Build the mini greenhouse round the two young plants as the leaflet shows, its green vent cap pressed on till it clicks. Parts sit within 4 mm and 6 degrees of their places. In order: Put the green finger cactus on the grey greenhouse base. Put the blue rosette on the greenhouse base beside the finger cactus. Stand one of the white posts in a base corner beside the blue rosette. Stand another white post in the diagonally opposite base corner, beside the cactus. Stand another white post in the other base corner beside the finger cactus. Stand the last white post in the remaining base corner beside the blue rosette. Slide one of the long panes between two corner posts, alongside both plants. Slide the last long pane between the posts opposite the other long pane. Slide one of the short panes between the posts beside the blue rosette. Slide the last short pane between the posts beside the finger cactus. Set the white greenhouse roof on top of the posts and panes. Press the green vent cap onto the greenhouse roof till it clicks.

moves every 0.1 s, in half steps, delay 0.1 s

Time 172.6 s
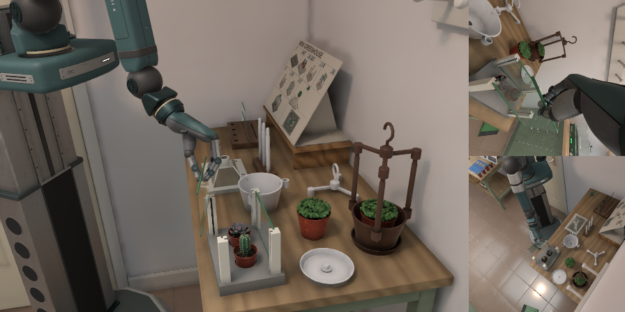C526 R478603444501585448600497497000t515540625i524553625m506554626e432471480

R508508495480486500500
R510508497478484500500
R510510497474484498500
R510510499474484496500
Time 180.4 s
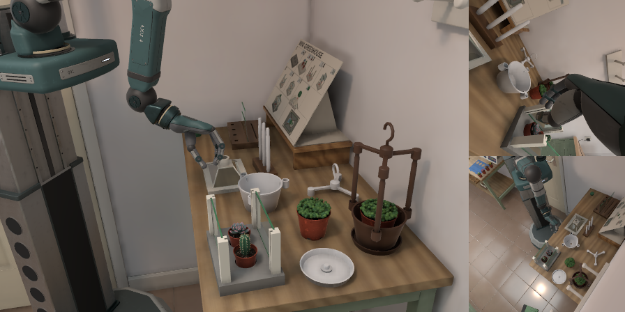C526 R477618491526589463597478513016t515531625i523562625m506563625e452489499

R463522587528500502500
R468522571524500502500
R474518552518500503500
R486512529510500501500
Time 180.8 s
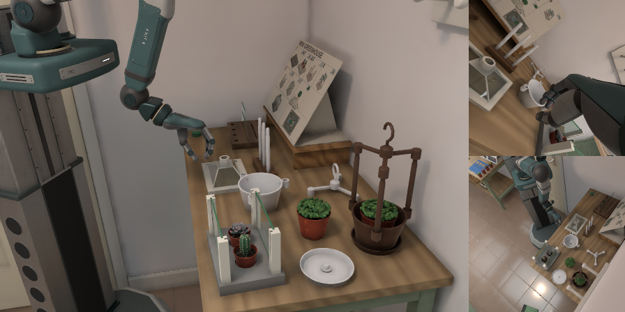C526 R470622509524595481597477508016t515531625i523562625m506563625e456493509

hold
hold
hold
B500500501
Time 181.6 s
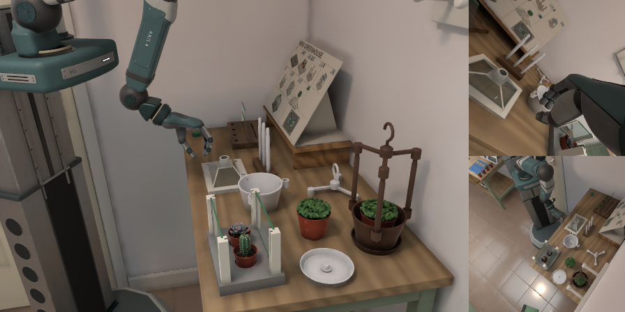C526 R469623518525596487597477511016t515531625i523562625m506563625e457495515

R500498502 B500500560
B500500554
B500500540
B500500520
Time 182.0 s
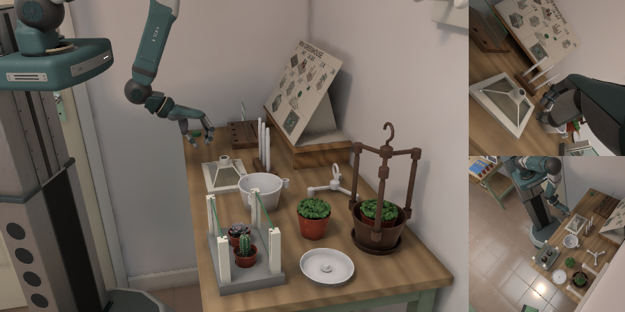C526 R469623535526596491594477527016t515531625i523562625m506563625e458495530

B507500505
R500502498 B521500498
B534500499
B536500499
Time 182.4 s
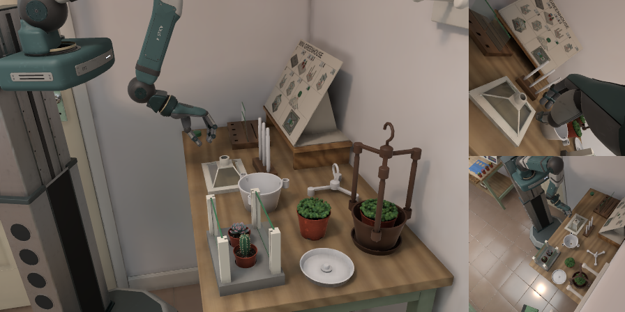C526 R473623536527596491593476529016t515531625i523562625m506563625e461495533

B527500499
hold
R490494500
hold
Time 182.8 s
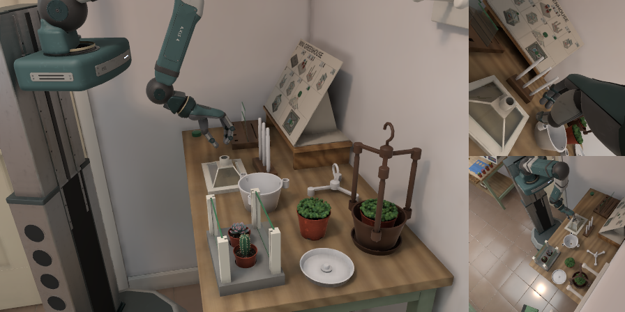C526 R483624534526596491593477528016t515531625i523562625m506563625e472495531

hold
hold
hold
hold
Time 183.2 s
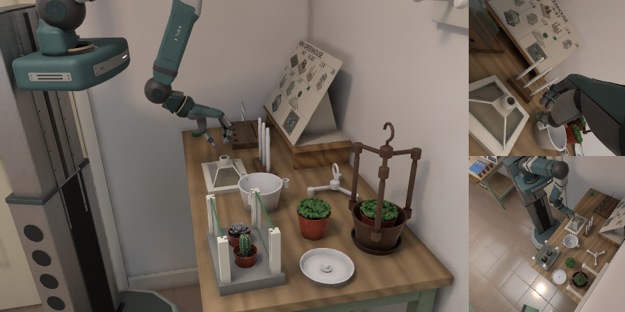C526 R482623534527596491593477528016t515531625i523562625m506563625e471495531

hold
hold
R515500520506500501500
R530500543512498504500
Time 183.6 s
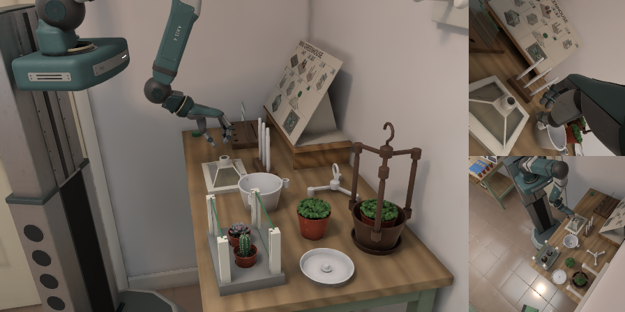C526 R483623536526596493593477528016t515531625i523562625m506563625e471495532

R544498569518498505500
R552498585521498507500
R551500593521498507500
R546498598523500508500
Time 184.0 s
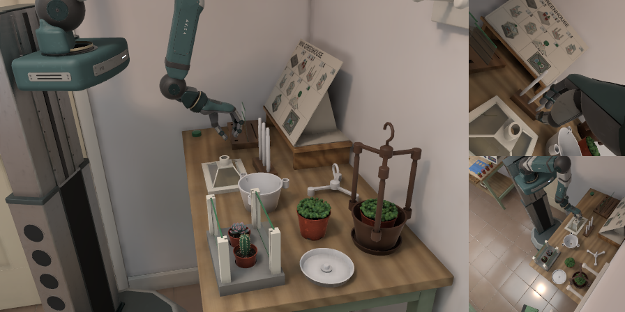C526 R492623550523597504594477526016t515531625i523562625m506563625e469492539

R537498601523500509500
R533500604523500511500
R527500605521500511500
R524500607521500511500
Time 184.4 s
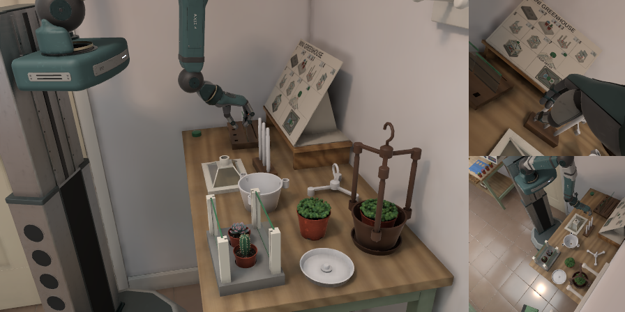C526 R499623571516597519595480523016t515531625i523562625m506563625e465490549

R522500607521502511500
R520500606521502511500
R518500608518504513500
R516502608518504513500
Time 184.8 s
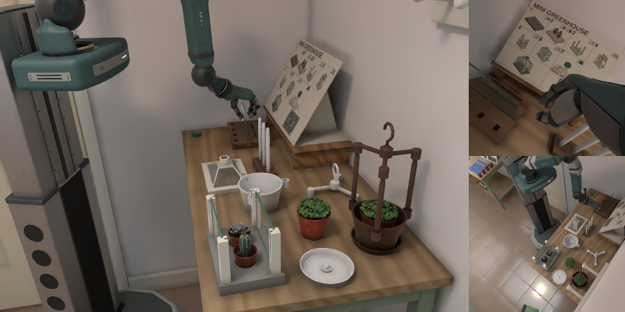C526 R504623593508594532597485519016t515531625i523562625m506563625e461492559

R512504607518504513500
R506508606518504515500
R502510607518506515500
R496514607518506515500
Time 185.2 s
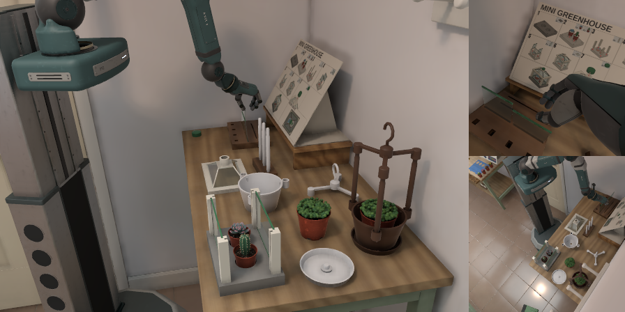C526 R506625616499590544599494515016t515531625i523562625m506563625e457496568

R490516606516504515500
R487516599514504514500
R488514583512504514500
R489510561509504509500
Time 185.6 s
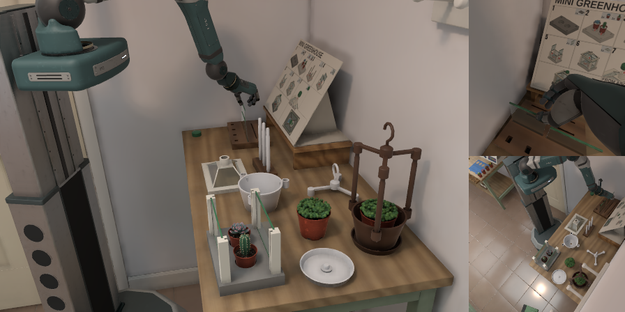C526 R504628638492584554599503511016t515531625i523562625m506563625e453504577

R493504531505502505500
R497502510
hold
hold
hold
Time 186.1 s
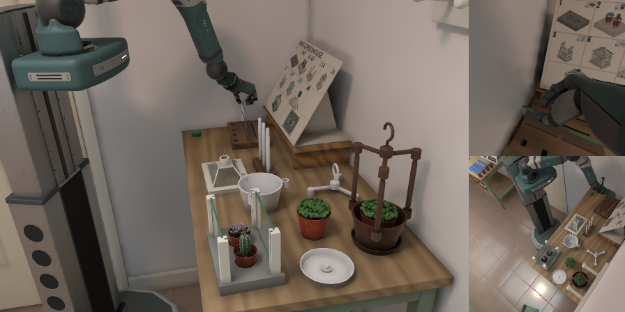C526 R503629644489582556599506510016t515531625i523562625m506563625e451508580

R500512500502500500500
R498526500
R498534500502500500500
R500532500
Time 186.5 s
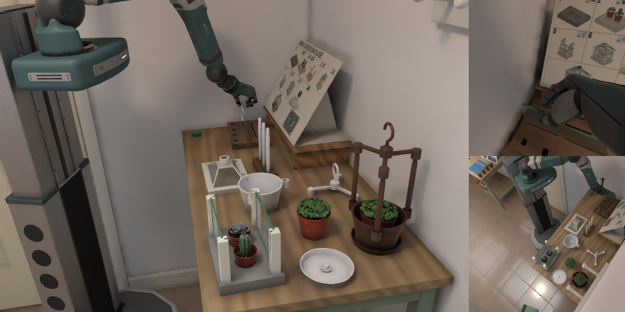C526 R502633644490581557599506510016t515531625i523562625m506563625e451512580

R500520498
hold
R500500498
R500500500500500500500t500506500i500496500m500496500
R500500500
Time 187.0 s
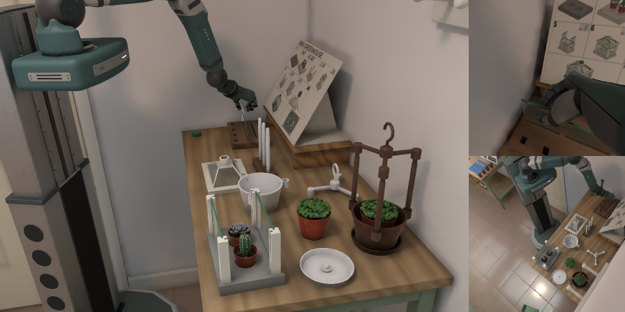C526 R502636644490581557599506509016t515531625i523562625m506563625e451514580

Rt500506500i500496500m500495500
Rt500506500i500495500m500495500
Rt500505500m500495500
Rt500505500i500495500m500495500
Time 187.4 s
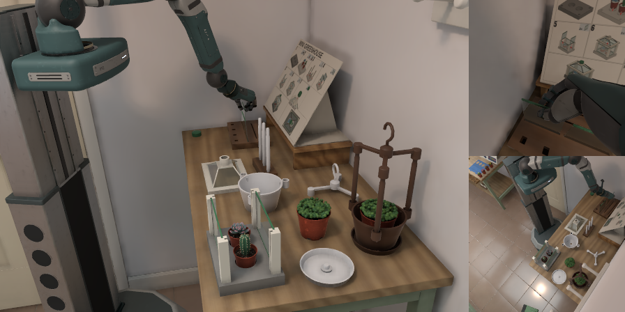C526 R502636644490581557599506510004t515538625i524557625m506557625e451514580

Rt500503499i500499500m500499500
Rt501507498i499498499m500499499
Rt501512496i499496498m500497498
Rt501514495i499494498m499495497
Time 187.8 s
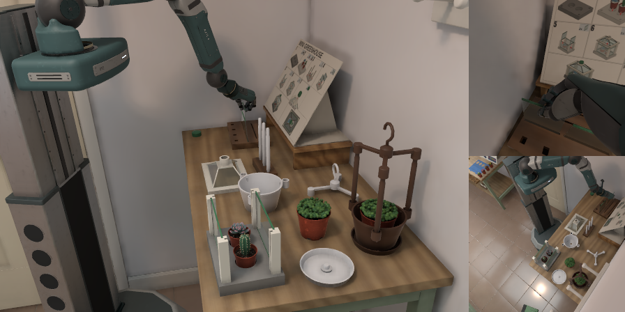C526 R502636644490581557599506509000t515541625i524555626m507555626e451514580

hold
Ri499493497m499494497
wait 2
R500476500
R504452499
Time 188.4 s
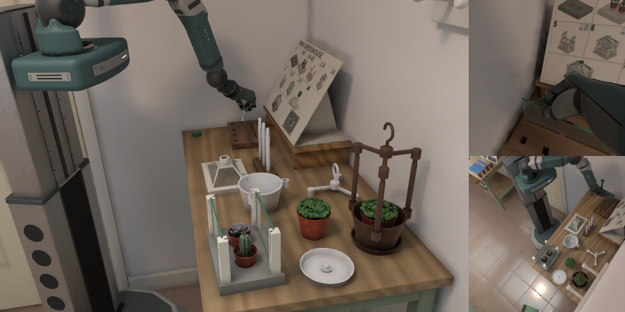C526 R502636644490581557599506509000t515542625i524555625m506555625e451514580

R512432498500502500500
R521424495502504500500
R533410495502506500500
R542402492502506498500
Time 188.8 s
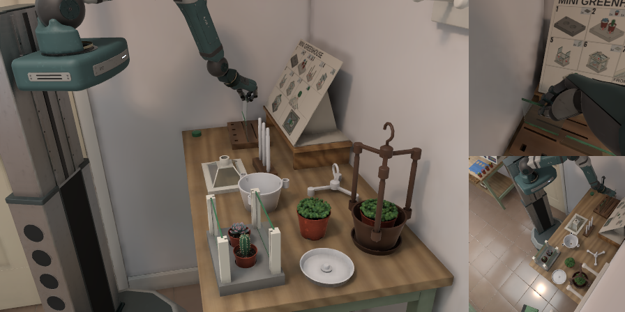C526 R505623643491581558600506508000t515542625i524554625m506555625e451504578

R546398491502506498500
R548398489502508500500
R548398487502508500500
R546400479502508500500
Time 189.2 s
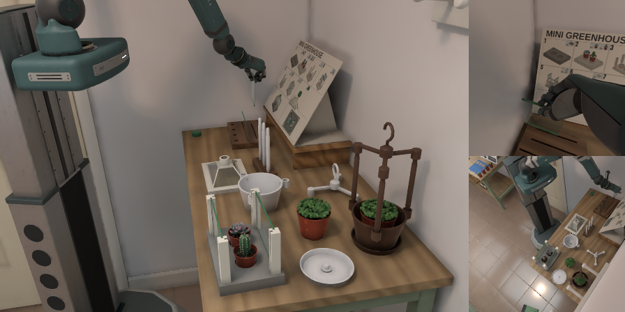C526 R514603641494580559600505503000t515542625i524554625m506555625e450490573

R540408460502510498500
R534420438502512498500
R521444414502514498500
R509464398502516500500
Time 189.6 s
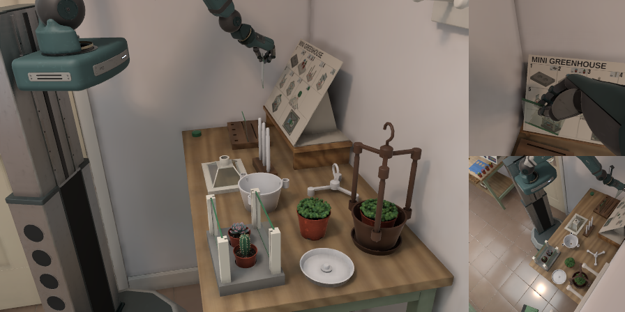C526 R523584634499579561600504496000t515542625i524554625m506555625e448477565

R498484391502516500500
R493496388500516498500
R489502385500516498500
R491502383500518500500
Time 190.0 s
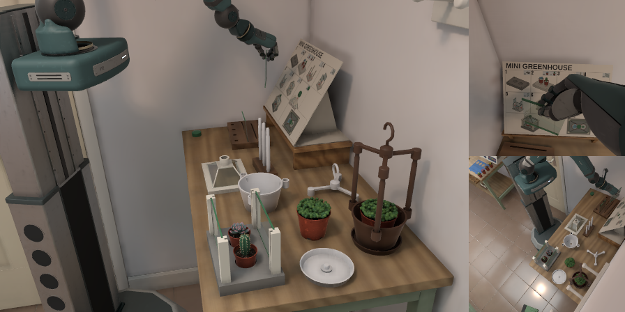C526 R523579612507578562599504484000t515542625i524554625m506555625e447467555

R491500385502520500500
R491500385502520500500
R491502385500520498500
R491502385500522498500
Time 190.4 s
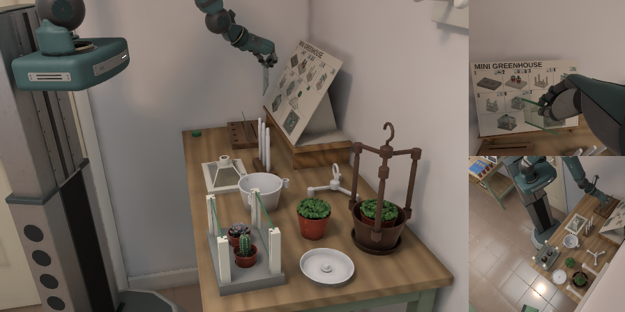C526 R521579589516578561596503471000t515542625i524554625m506555625e446462545

R491502385500522500500
R491500385500522500500
R489500383500524498500
R490500391502524498500
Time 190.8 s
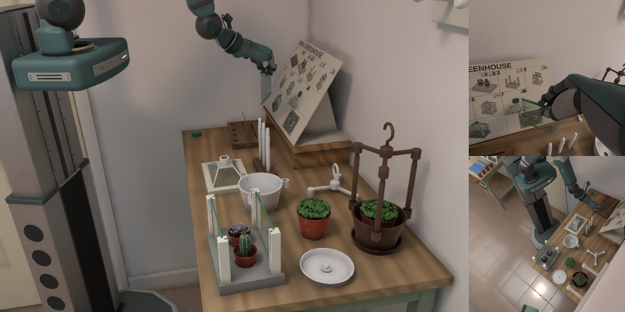C526 R520579566525577558590503457000t515542625i524554625m506555625e446459536

R494500430
R500500472500506500500
hold
hold
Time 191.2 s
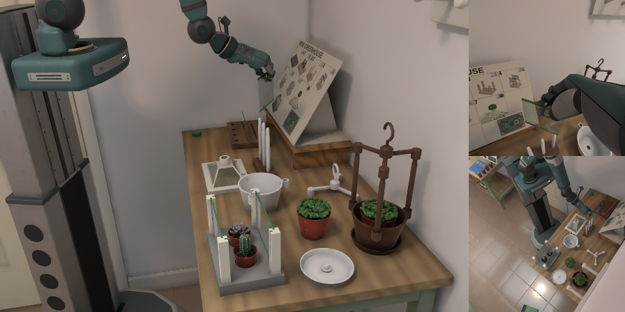C526 R519579551532576556585503447000t515542625i524554625m506555625e446458530

R495500453500510500500
R492500408500520498500
R489500385500526498500
R489500385500526498500
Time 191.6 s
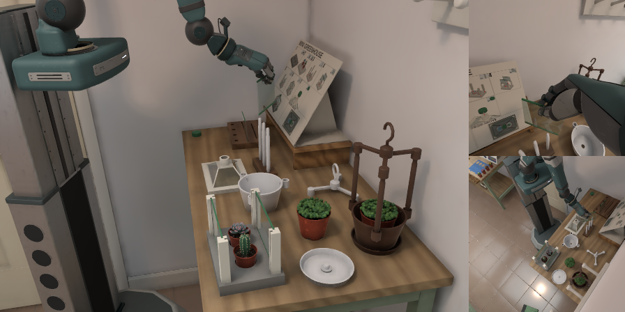C526 R518579542537576554581502441000t515542625i524554625m506555625e446457526

R489500387500526498500
R491500385500528498500
R489500383500528498500
R489500383500528498500
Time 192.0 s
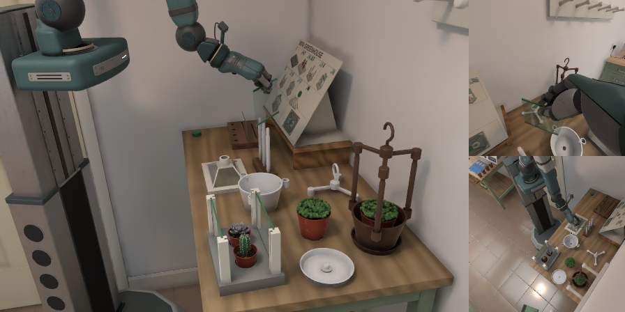C526 R516579519547575546569502427000t515542625i524554625m506555625e446457516

R489500383500528498500
R489502383500528498500
R489502385498526498500
R485504384498526498500
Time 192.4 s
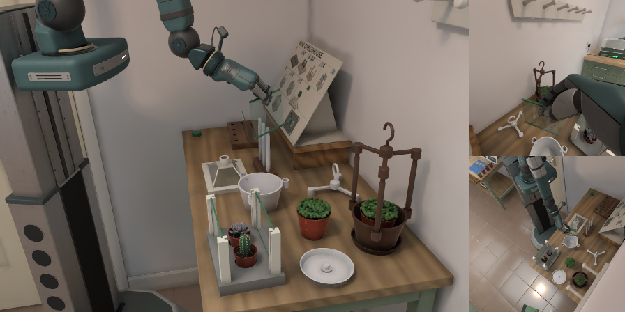C526 R514579493557574536551502414000t515542625i524554625m506555625e444458503

R474512389500526498500
R459524397500526498500t502513495i497493497m500494497
R440538416498524498500
R424554438498522498500
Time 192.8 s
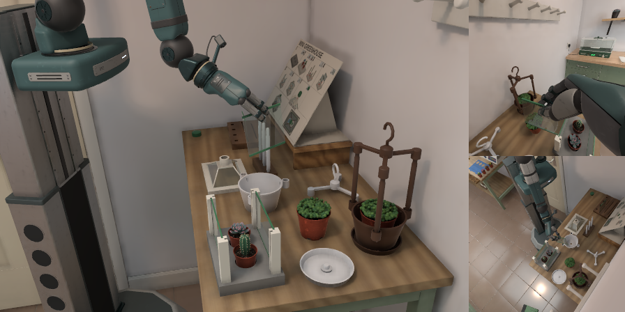C526 R509583471564573525535501406000t515542625i523554625m506555625e444462492

R415564463498518498500
R414566481500516498500
R425556491500512500500
R444540494500510500500
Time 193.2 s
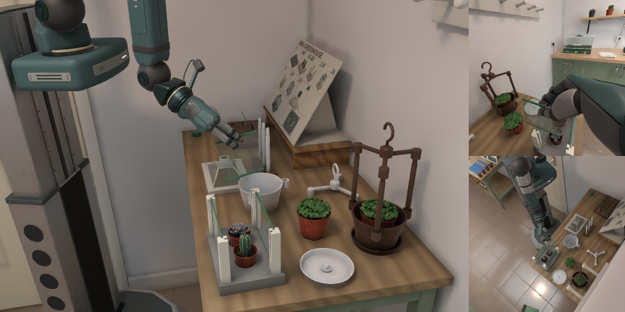C526 R494594465567572517525500403000t515542624i523555625m506555625e448470484

R470522498
hold
hold
R500500500
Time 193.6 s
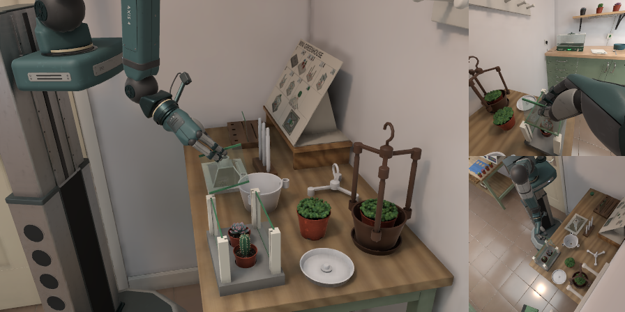C526 R487599464568572514521500402000t515542624i523555625m506555625e450476479

hold
hold
Ri499494498
hold
hold
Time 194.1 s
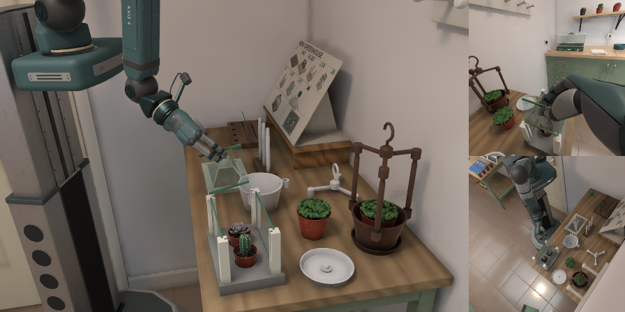C526 R487599464568572514521500402000t515542624i523555625m506555625e450476479

R494500501501502496500
R490500502501504492500
R492508501501504494500
R498514500501502496500
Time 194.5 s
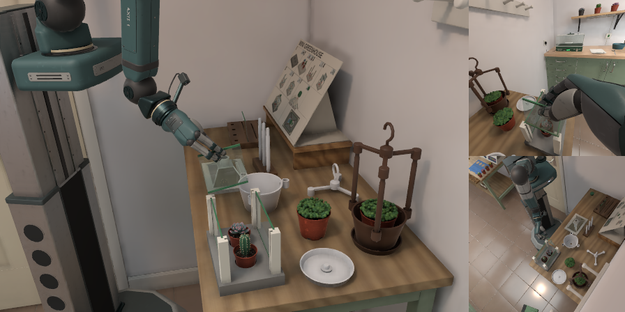C526 R486599464570570514519500402000t515542624i523555625m506555625e450477478

R508514501501500496500
R514512504501500494500
R518508505501500492500
R518510505501500492500
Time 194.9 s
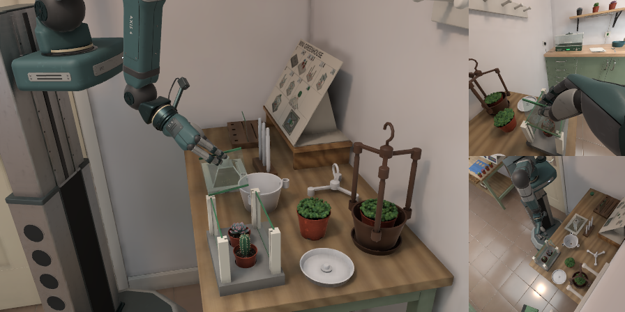C526 R487602464572568513518500402000t515542624i523555625m506555625e453482477

R518510503501500492500
R518512503501500492500
R518512503501500492500t501512496i499492497
R516512504503500492500
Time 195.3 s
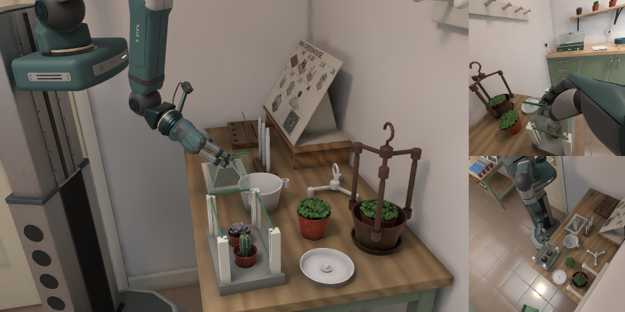C526 R491604465576563514518500402000t515542624i523555625m506554624e455486477

R512506504
R504504501500500498500
hold
hold
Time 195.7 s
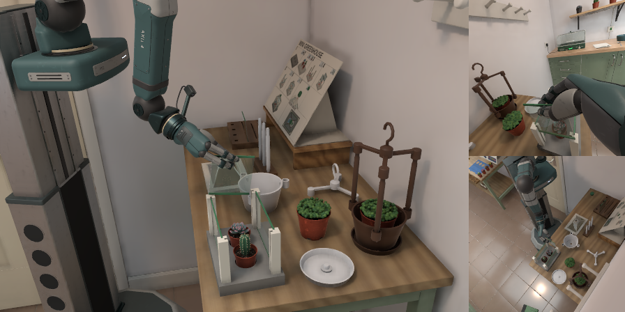C526 R493605466578561515518500402000t516541625i523555625m506554624e457489478

hold
R500488500
R498478500500500502500
R493478495499500504500
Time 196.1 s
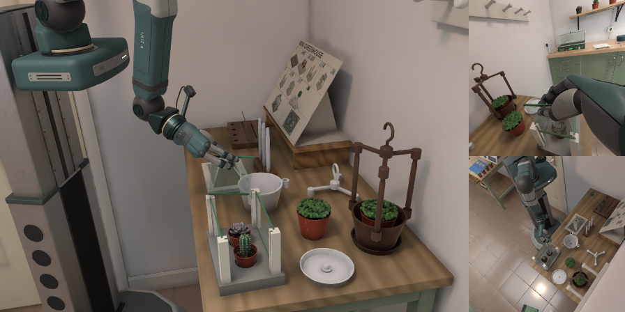C526 R493604465578561514518500402000t516541625i523555625m506554624e457488478

R491486493499500506500
R495494495499500506500
Rt500513495m500495498
hold
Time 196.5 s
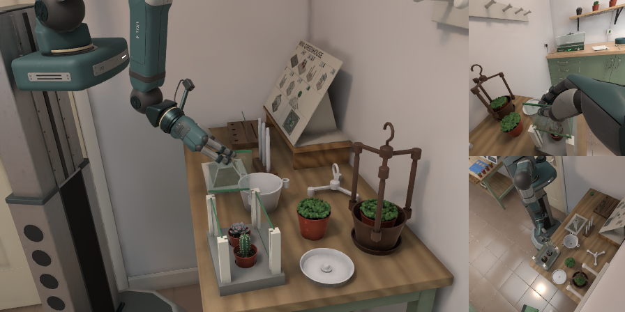C526 R492601464576563514518500402000t515541625i523555625m506554625e454483478

hold
hold
hold
hold
R504504503499502494500
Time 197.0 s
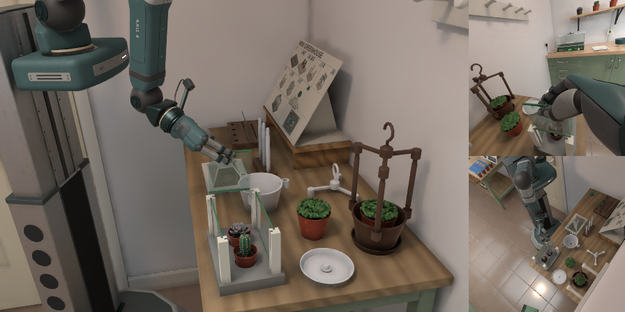C526 R492601464576564514518500402000t515541624i523554625m507555625e454483478

R506508503500502488500
R504508503
R502506500
R500506500500500498500
